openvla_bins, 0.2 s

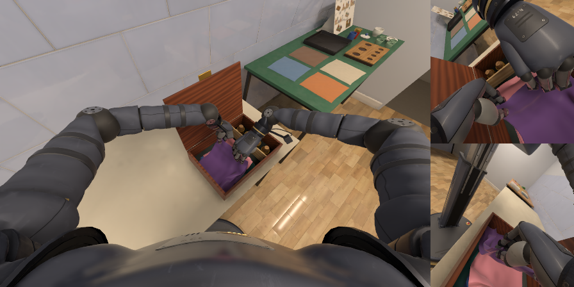R 115 73 662, -15 64 76, -75 43 -51, 0, tips 14 40 125, 22 52 126, 3 50 125, -13 47 122, -27 49 109. L 31 -11 717, -16 64 75, -75 42 -52, 0, tips 13 -38 124, 20 -51 126, 3 -52 126, -13 -47 122, -27 -49 109. Base. Head 0 57. Camera 706, 0 -54 -84

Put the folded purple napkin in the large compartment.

138 126 141 126 125 130 0 128 128 128 128 128 128 128 128 128 128 128 128 128 128 128 138 126 141 125 125 130 0 128 128 128 128 128 128 128 128 128 128 128 128 128 128 128 128 128 128 128 128
